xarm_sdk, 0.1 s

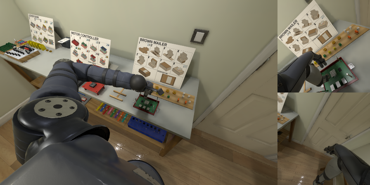R 357 -452 331, 0 0 -100, 100 0 0, 96, tips 15 -12 123, 21 106 124, 4 106 125, -13 107 122, -28 104 102. L 463 257 102, -1 0 -100, -98 -21 1, 29, tips 15 -25 124, 24 -69 125, 6 -69 125, -10 -40 63, -22 -40 58. Base. Head 38 50. Camera 110 48 623, 50 40 -77, 62 -78 0
right.set_servo_cartesian([357.4, -451.7, 331.0, -180.0, -0.1, 90.0])
right.set_gripper_position(850)
right.move_thumb(14.9, -12.0, 123.1)
right.move_index(21.1, 105.6, 124.2)
right.move_middle(3.9, 106.2, 125.3)
right.move_ring(-12.6, 106.7, 121.6)
right.move_little(-28.2, 104.4, 102.2)
left.set_servo_cartesian([462.9, 256.9, 102.0, 179.5, -0.1, -78.0])
left.set_gripper_position(255)
left.move_thumb(14.8, -24.8, 124.0)
left.move_index(23.7, -68.8, 124.9)
left.move_middle(5.9, -68.5, 125.3)
left.move_ring(-9.9, -40.5, 63.3)
left.move_little(-21.9, -39.8, 57.8)
base.move(0.0, 0.0, 0.0)
head.move(38.4, 50.4)

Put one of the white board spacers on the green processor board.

right.set_servo_cartesian([357.4, -451.6, 331.1, -180.0, 0.0, 90.0])
left.set_servo_cartesian([466.3, 254.3, 105.5, 179.5, -0.1, -78.8])
left.set_gripper_position(203)
left.move_thumb(14.8, -28.3, 124.0)
left.move_index(23.7, -65.8, 124.9)
left.move_middle(5.9, -64.0, 125.3)
left.move_ring(-9.9, -40.5, 66.1)
left.move_little(-20.9, -38.8, 59.6)
head.move(38.2, 50.4)
